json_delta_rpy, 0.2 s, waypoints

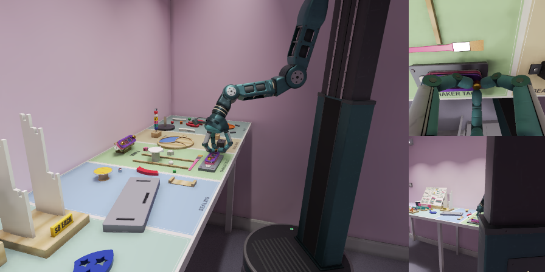R 445 12 30, -1 0 -100, -86 -51 1, 17, tips 0 -17 136, 14 8 136, -14 8 136. Base. Camera 710 1042 428, -20 -93 -30, -98 20 3

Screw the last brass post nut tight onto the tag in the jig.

{"arm": {"position": {"x": 1.9, "y": -0.3, "z": 0.0}, "rotation": {"roll": -0.1, "pitch": 0.1, "yaw": 49.0}, "grip": 0.13, "thumb": {"thumb_x": 0.0, "thumb_y": -1.0, "thumb_z": 0.0}, "index": {"index_x": 0.6, "index_y": 0.0, "index_z": 0.0}, "middle": {"middle_x": -0.6, "middle_y": 0.5, "middle_z": 0.0}}, "base": {"forward": 0.1, "left": 0.0, "turn_left": 0.0}}
